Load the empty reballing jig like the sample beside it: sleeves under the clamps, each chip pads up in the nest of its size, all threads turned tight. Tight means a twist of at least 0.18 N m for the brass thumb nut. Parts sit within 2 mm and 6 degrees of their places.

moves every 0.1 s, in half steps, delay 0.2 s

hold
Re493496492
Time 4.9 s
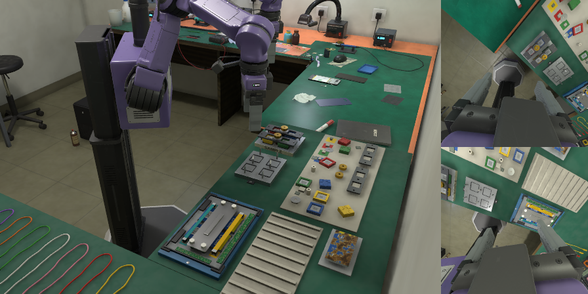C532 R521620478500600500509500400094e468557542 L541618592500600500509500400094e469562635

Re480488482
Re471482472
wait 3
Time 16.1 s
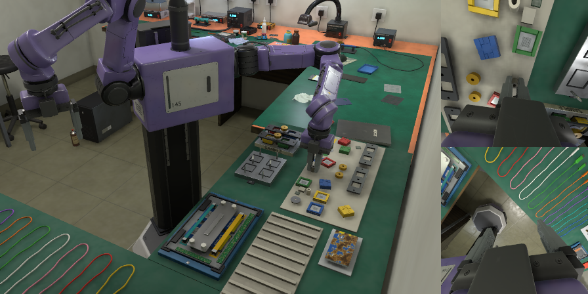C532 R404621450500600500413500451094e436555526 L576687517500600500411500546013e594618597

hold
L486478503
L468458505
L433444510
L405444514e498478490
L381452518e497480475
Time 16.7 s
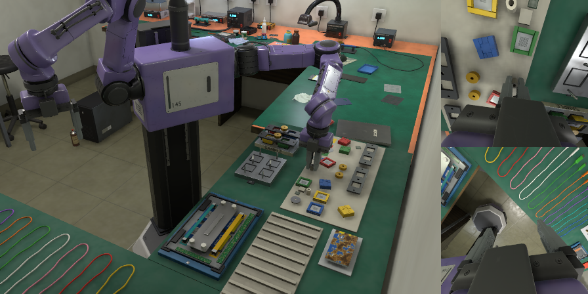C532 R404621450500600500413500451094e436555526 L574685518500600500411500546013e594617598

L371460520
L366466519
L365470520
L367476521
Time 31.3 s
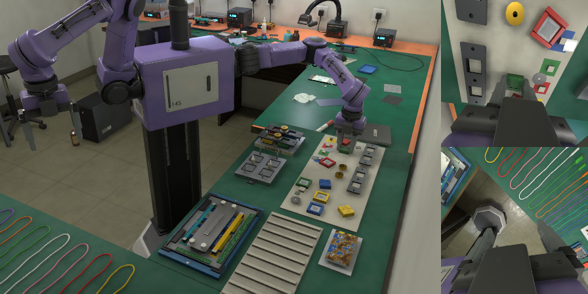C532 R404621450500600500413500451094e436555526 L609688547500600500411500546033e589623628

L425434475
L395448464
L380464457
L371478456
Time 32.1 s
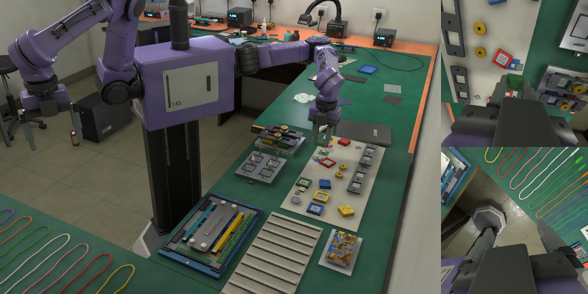C532 R404621450500600500413500451094e437555526 L582674538501600500411501546033e591620622

L366490455
L366490454
L366490455e499464387
L366490455e489464378
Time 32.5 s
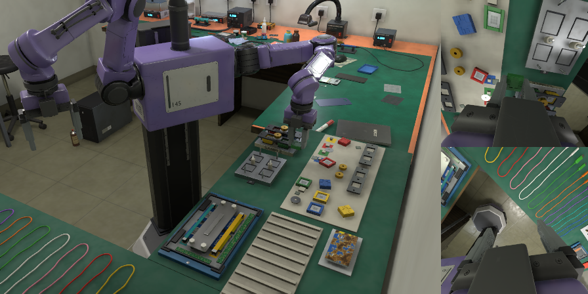C532 R404620450500600500413500451094e436555526 L561673530501600500411500546033e594616609

L366492455e482468375
L370496454e473470374
L378502458e464474379
L401514464
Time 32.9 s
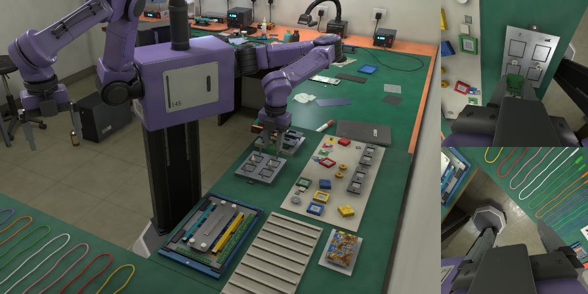C532 R404620450500600500413500451094e436555526 L540671523501600501411501546033e593610590

L426522474
L458520485
L480514492
hold
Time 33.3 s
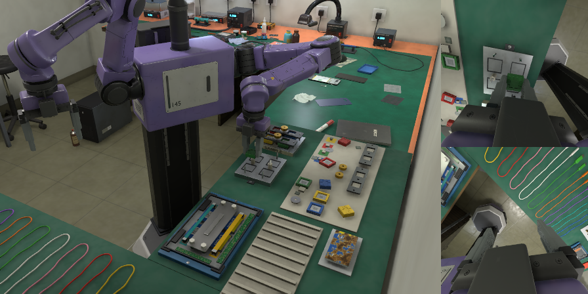C532 R403621450500600500413500451094e437555526 L524673518501600501411500546033e587606573

hold
hold
hold
L501518502
L501538502
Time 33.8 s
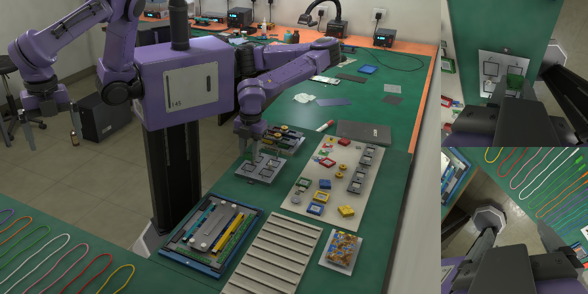C532 R404621450500600500413500451094e436555526 L523675517500600500411500546033e586607570

L501550502e504534492
L501550502e504532494
L500540500
L500528500
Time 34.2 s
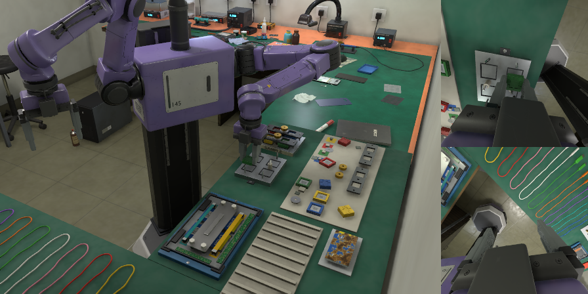C532 R404620450500600500413500451094e436555526 L523680518500600500411500546033e587609570

L500516500
hold
hold
hold
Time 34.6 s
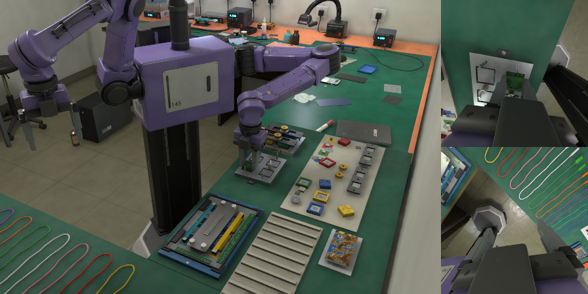C532 R404621450500600500413500451094e436555526 L523685518500600500411500546033e587612569

hold
L500500500500500500510
L500500500500500500507
hold
hold
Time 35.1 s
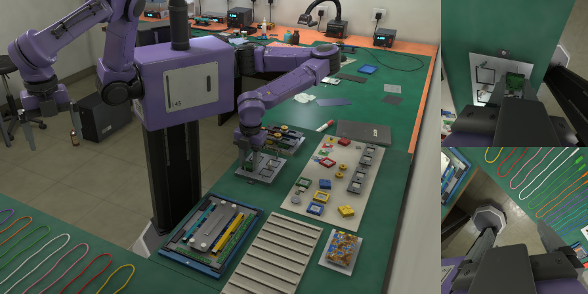C532 R404621450500600500413500451094e436555526 L523685518500600500411500546043e587612569

L500486500
L500458500
L523440492500496500500
L559440480500490500500e513478540
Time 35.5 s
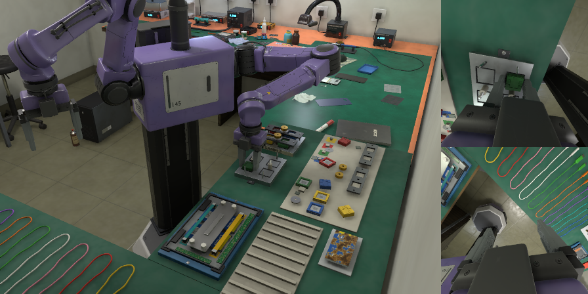C532 R404621450500600500413500451094e436555526 L523685518500600500411500546040e587612569

L598458466500482500505e523496556
L623480459500478500500e522512554
L635498455500476500500e520518548
L638508453500476500500e517522541
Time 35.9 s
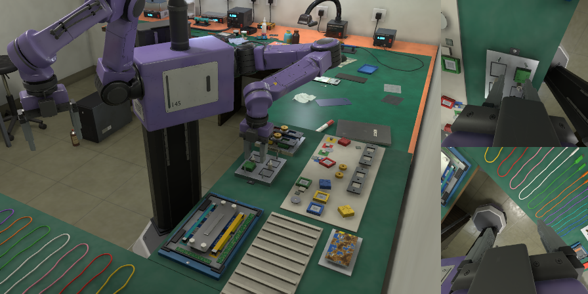C532 R403621450500600500413500451094e436555526 L530676515500600500409500542045e588609574

L638512453500476500500
L640514453499476498500
L639516455499478498500
L635516455499478498500
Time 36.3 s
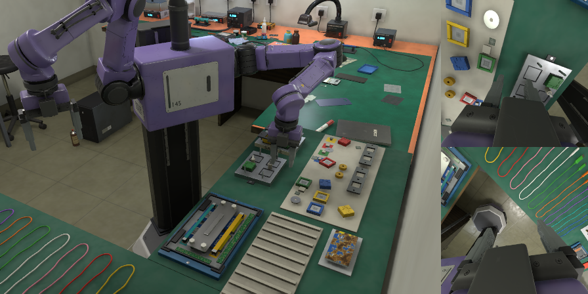C532 R404620450500600500413500451094e436555526 L551676508499600500405499530045e591612581

L621518459499480498500e500516494
L598520466499482498500e499520485
L568518477499488498500
L539510485
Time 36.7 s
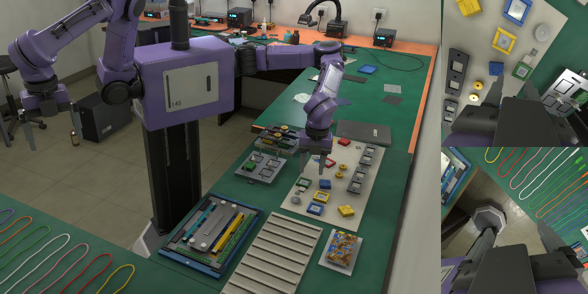C532 R404621450500600500413500451094e436555526 L573678500500600500402499518045e592613582

hold
hold
hold
hold
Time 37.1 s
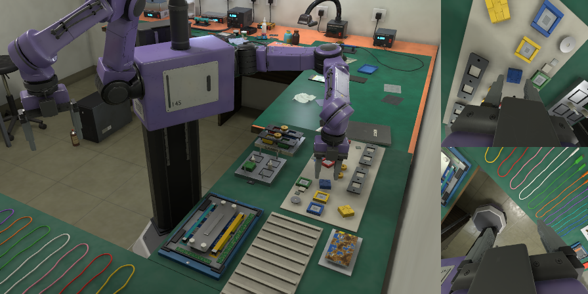C532 R404621450500600500413500451094e436555526 L581681497500600500401500513045e592616580

L497516499
L499532498
L499540498
L500536500
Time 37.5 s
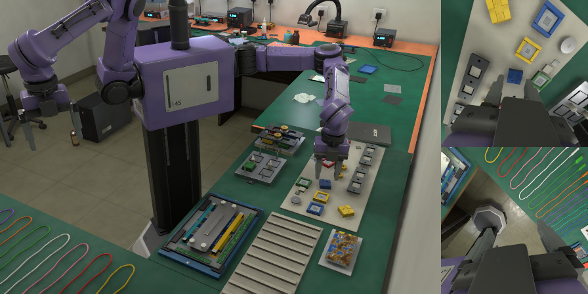C532 R404621450500600500413500451094e437555526 L581682497500600500401500513045e592616580

L500524500
L500516500
hold
hold
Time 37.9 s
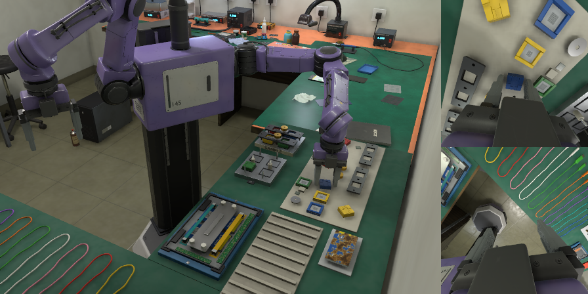C532 R404621450500600500413500451094e436555526 L581687497500600500401500513045e591618579

hold
L500500500500498500485
hold
hold
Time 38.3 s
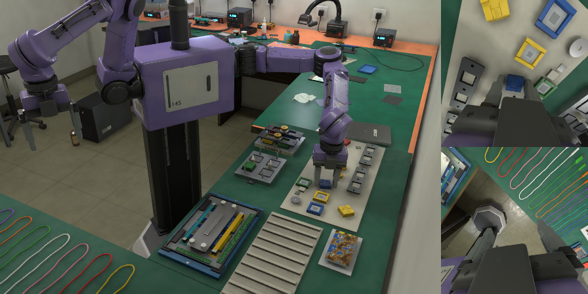C532 R404621450500600500413500451094e436555526 L581688497500600500401500513045e591618579

hold
hold
L500498500500500500496
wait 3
L489480504500504500500
L476462509500506500500
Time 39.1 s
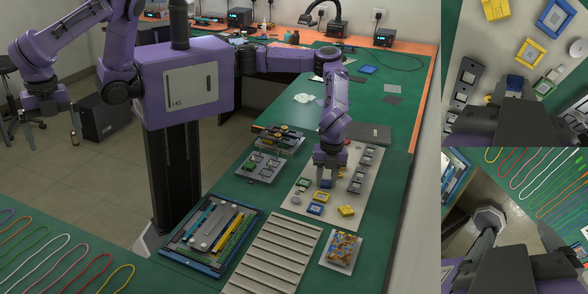C532 R404621450500600500413500451094e436555526 L581688497500600500401500512033e591618579

L444450516500514500500
L417450524500520500500e500478511
L392460531501524502500e500486504
L383468535501526502500
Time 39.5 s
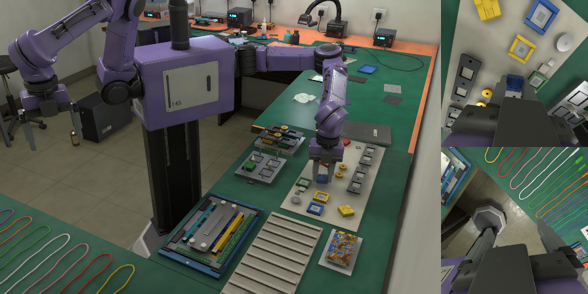C532 R404621450500600500413500451094e437555526 L577682498500600500401500516033e592616580

L377472537503528501500
L377476537500528500500
L379480536500526500500
L387484533500524500500e488486473
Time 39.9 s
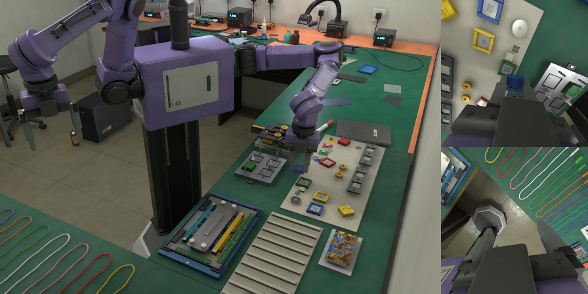C532 R404620450500600500413500451094e436555526 L558677504500600500405500530033e591613581

L404490529501522502500
L424496524501518502500
L452500515
hold
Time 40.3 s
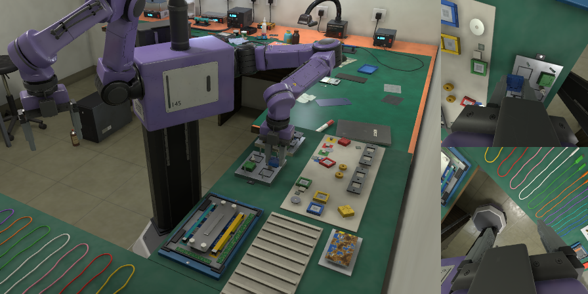C532 R403621450500600500413500451094e436555526 L541675509500600500410501543033e590610577

hold
hold
hold
L500520500
L500538500
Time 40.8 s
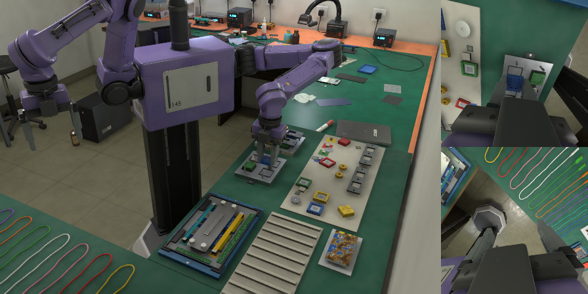C532 R404620450500600500413500451094e436555526 L537675510500600500411500546033e589610575

L500552500
L500550500e502528493
L500540500
L500528500
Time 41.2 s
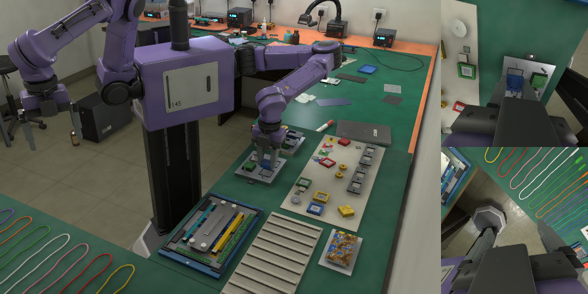C532 R404621450500600500413500451094e436555526 L537679510500600500411500546033e589611575

L500516500500500500500
hold
hold
hold
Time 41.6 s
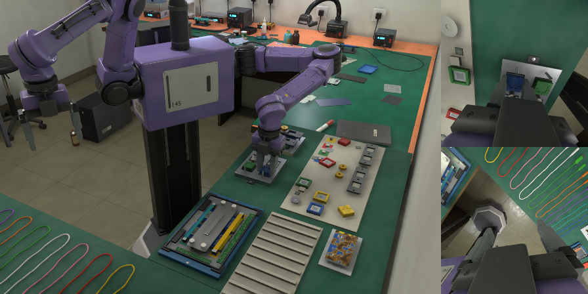C532 R404621450500600500413500451094e436555526 L537685510500600500411500546033e589615574

hold
L500500500500500500510
L500500500500500500507
hold
hold
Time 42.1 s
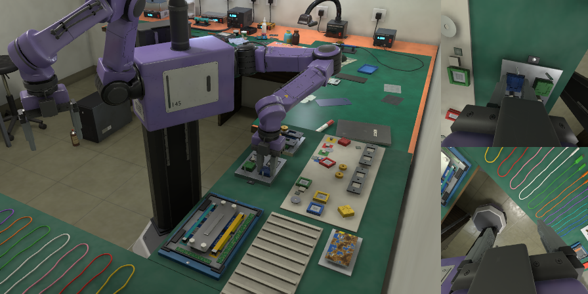C532 R404621450500600500413500451094e436555526 L537685510500600500411500546041e589615574

L500484500
L500458500
L513436489500494500500
L538428469500482500500e498472507
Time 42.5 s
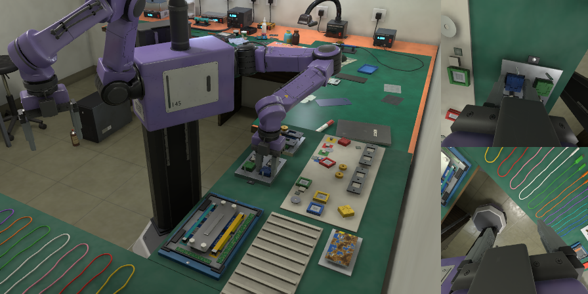C532 R404621450500600500413500451094e436555526 L537685510500600500411500546040e589614574

L567440445500470500505
L590466426500462500500
L603492415500458500500
L608508411500458500500e488510468
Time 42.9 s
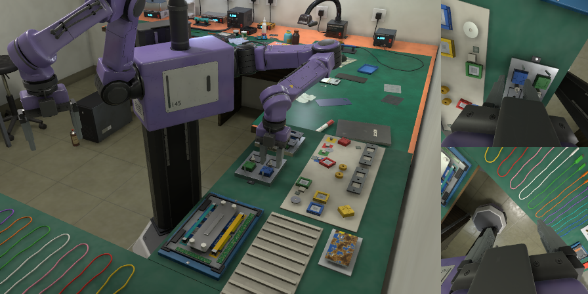C532 R403620450500600500413500451094e436555526 L541675506500600500408500539045e589610575

L609514409500456500500e485516461
L609518409499456498500e481518454
L611518408499456498500e475520443
L611520408499456498500e468522435
